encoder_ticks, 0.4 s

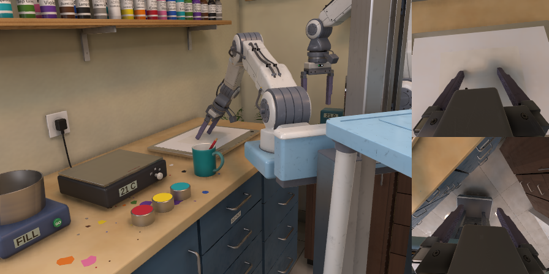R joints -24 3 122 0 55 24, 564 -60 209, 0 0 -100, 0 -100 0, 80. L joints -1 58 74 -49 32 85, 914 275 37, 40 40 -82, 71 -70 0, 80. Torso joints 703. Camera -524 551 450, 94 -19 -28, -21 -98 -5
1777,2080,3438,2048,2675,2320,80,2039,2709,2889,1488,2418,3015,80,703

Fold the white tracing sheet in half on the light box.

1777,2080,3436,2048,2676,2319,80,2041,2714,2886,1495,2417,3009,65,702
